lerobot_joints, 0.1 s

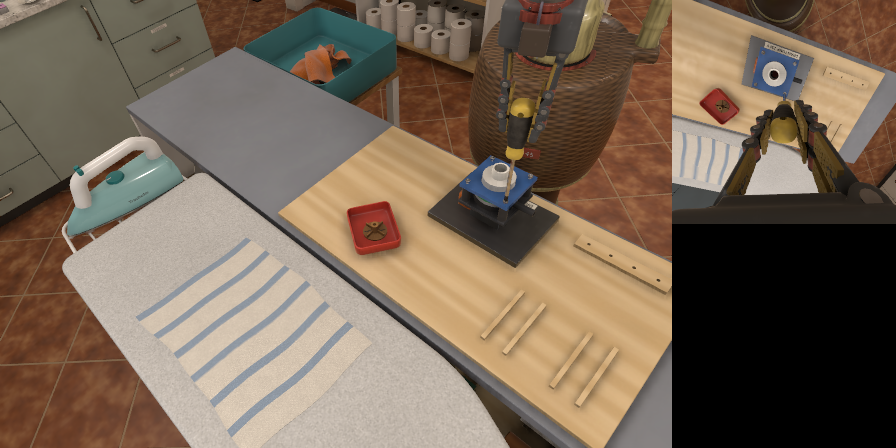R joints 1 3 22 89 1 65 -1, 574 -6 289, 0 1 -100, 1 100 1, 31. Torso joints 243. Camera 1192 33 747, -56 -35 -75, -41 90 -12
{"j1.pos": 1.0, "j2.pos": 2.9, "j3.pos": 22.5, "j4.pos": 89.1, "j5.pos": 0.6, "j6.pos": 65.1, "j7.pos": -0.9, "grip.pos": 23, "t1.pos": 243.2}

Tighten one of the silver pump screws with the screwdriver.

{"j1.pos": 1.0, "j2.pos": 3.0, "j3.pos": 22.5, "j4.pos": 89.2, "j5.pos": 1.0, "j6.pos": 65.2, "j7.pos": 31.0, "grip.pos": 16, "t1.pos": 243.1}
